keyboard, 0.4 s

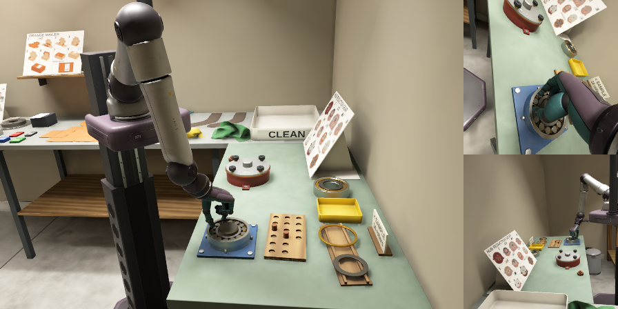R -73 557 884, 0 100 0, 72 0 69, 16, tips 14 25 124, 14 69 125, 7 43 69, -10 40 62, -22 39 56. Base. Camera 1461, -2 37 93, 100 6 0

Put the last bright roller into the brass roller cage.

> r20 w1 x15 thumb 1 12 -2 index 2 -12 -2 middle 0 0 -2 little 0 1 -2
